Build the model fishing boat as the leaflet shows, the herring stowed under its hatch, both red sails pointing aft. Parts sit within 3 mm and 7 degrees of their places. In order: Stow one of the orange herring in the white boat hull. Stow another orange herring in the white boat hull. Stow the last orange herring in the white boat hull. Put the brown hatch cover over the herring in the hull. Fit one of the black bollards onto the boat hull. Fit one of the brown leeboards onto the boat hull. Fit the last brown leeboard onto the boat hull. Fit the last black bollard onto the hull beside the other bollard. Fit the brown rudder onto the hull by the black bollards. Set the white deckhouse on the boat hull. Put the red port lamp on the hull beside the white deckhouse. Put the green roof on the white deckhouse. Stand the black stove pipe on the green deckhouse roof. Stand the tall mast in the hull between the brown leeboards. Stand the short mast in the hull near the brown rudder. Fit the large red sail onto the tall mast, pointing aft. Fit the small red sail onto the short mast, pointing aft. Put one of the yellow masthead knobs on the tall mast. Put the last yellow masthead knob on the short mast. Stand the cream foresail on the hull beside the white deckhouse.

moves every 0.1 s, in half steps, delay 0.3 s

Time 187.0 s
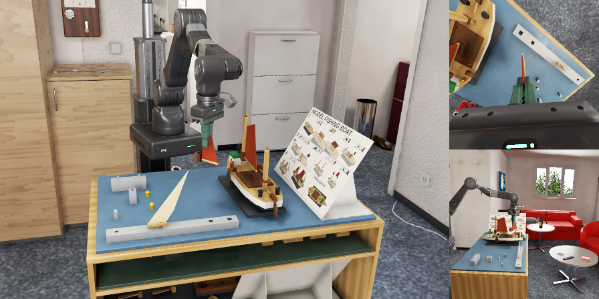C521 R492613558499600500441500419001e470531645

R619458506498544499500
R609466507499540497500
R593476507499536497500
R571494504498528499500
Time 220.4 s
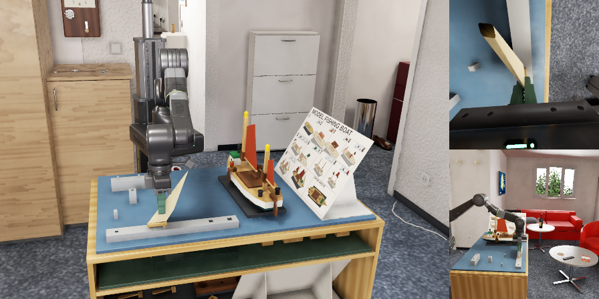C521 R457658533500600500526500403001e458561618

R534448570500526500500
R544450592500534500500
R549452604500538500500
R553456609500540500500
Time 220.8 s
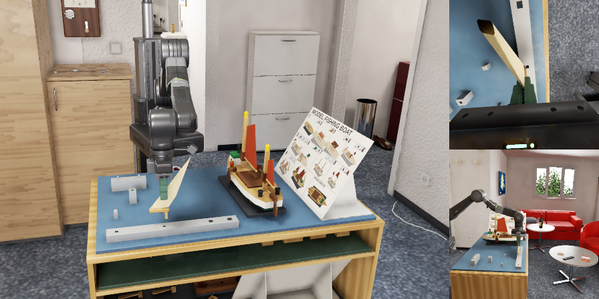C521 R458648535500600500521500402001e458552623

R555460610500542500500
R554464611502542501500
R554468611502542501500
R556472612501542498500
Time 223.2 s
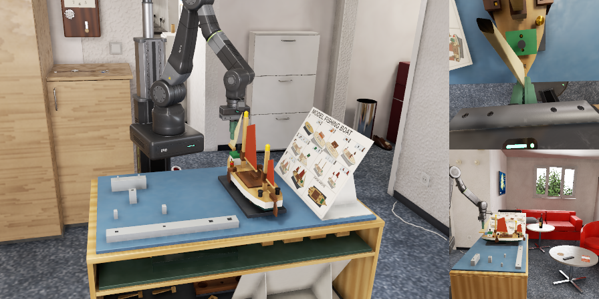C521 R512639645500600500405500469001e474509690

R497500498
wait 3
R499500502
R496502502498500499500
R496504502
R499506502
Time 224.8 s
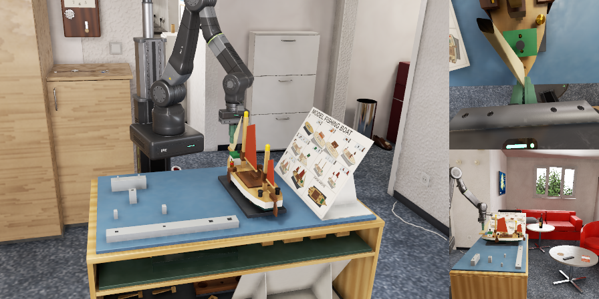C521 R512642645500600499405500469001e476510689

R500508500
R499508502
R497508501
hold
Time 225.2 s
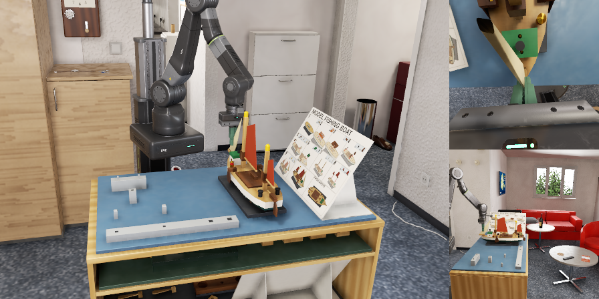C521 R512645645500600499405500469001e478511688

hold
R499500502
hold
hold
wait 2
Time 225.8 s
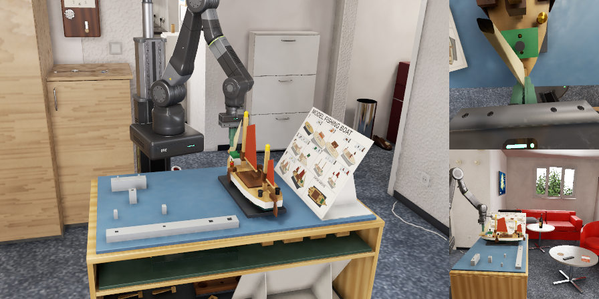C521 R512646645500600499405500469001e479511687

hold
hold
hold
R499500502500500500513
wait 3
R498494499
R498482499
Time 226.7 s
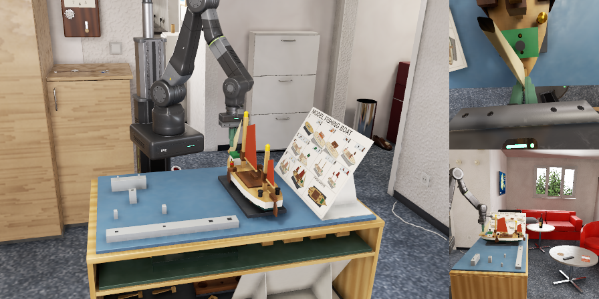C521 R512646645500600499405499469003e479511687

R497464501
R497438501
R498412499
R493392496
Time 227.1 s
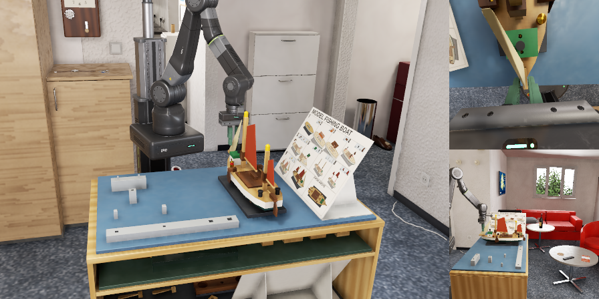C521 R512644645500600499405500469014e478511688

R487382490
R473384478
R461392464502500501540
R445406448502500501540
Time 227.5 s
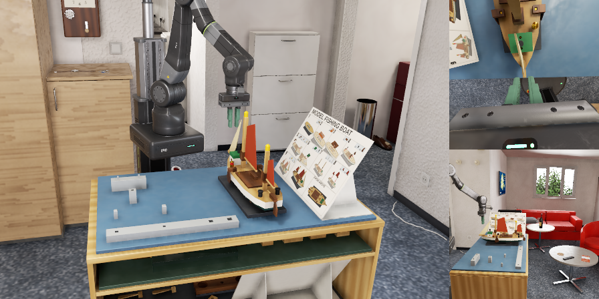C521 R511622644500600499405500469014e465505696

R432424434502500501540
R424446427500500500540
R424464427500500500540
R431480435501500503540
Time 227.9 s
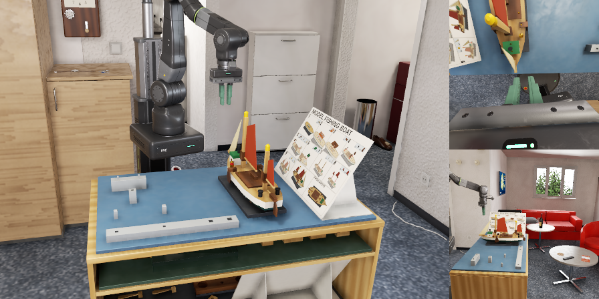C521 R503602637500600499405500468014e452502703

R446492446499500502540
R462498462499502502540
R473500478499502502540
R487500490500500500519
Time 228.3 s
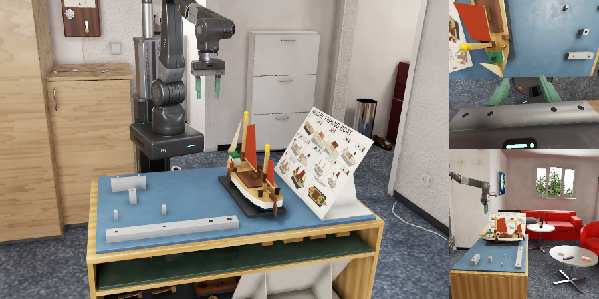C521 R485593620500600500405500468058e450502700

hold
R500500500
hold
hold
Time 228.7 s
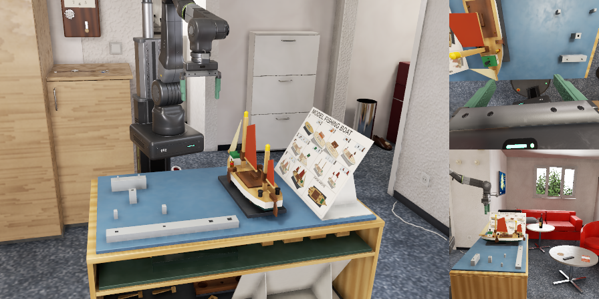C521 R481592615500600500405500469109e450503697

hold
hold
hold
hold
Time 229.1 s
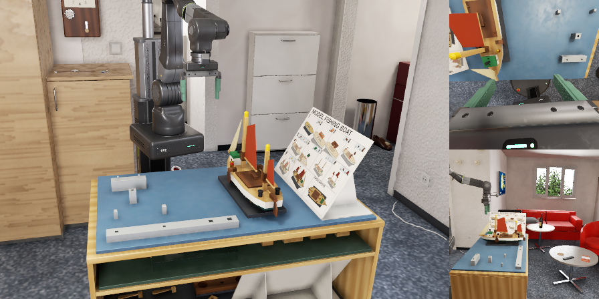C521 R481593615500600500405500469109e450503697

hold
hold
hold
hold
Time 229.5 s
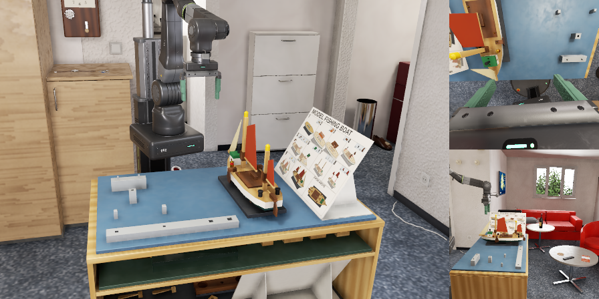C521 R481593615500600500405500469109e450503697

done
